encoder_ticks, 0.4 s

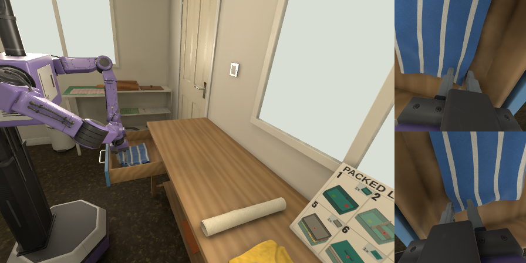R joints 60 25 77 98 -107 -82 19, 403 -42 708, 13 0 -99, 99 -2 13, 29. L joints 100 13 27 106 -105 -35 24, 404 136 707, 13 0 -99, -99 1 -13, 29. Torso joints 771. Base. Camera 394 -1015 1357, 40 81 -43, 91 -41 9
2732,2334,2923,3159,833,1114,2263,29,3182,2193,2357,3252,858,1649,2316,29,771,0,0,2048

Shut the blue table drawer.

2806,2370,2967,3255,983,1008,2295,29,3329,2224,2368,3348,1073,1633,2157,29,770,0,0,2048
